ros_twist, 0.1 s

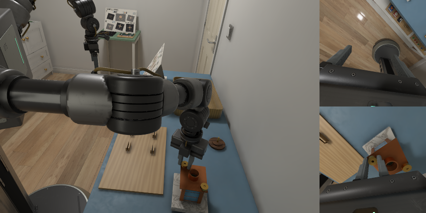R 604 -371 126, 0 0 -100, 60 -80 0, 24. L 413 365 232, 0 0 -100, 0 -100 0, 110. Base. Camera 307 -737 667, 36 74 -56, 92 -40 7

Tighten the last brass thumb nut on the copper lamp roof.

right_twist: {linear: {x: 0.000, y: 0.000, z: 0.000}, angular: {x: 0.04, y: 0.00, z: -2.01}}
right_gripper: {position: 0.016}
left_twist: {linear: {x: 0.000, y: 0.000, z: 0.000}, angular: {x: 0.00, y: 0.00, z: 0.00}}
left_gripper: {position: 0.110}
cmd_vel: {linear: {x: 0.000, y: 0.000}, angular: {z: 0.00}}
